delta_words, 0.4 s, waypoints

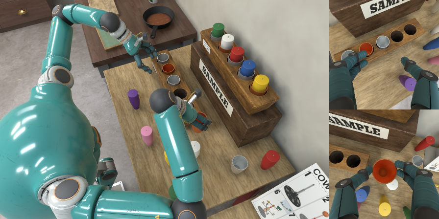R 82 716 439, 50 82 27, 60 -10 -80, 50, tips 0 -34 146, 12 31 146, -12 35 147. L -97 729 730, 57 81 -10, -17 0 -98, 76, tips 0 47 146, 12 -46 146, -12 -46 147. Base. Camera 934, -5 83 55, 100 5 0

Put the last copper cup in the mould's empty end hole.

R left 29 down 35 away 140 tipaway 0 close 4t500502500i500500500m500496500 L left 1 near 1 tipaway 0 open 1t500500500i500500500m500499500 B500500500
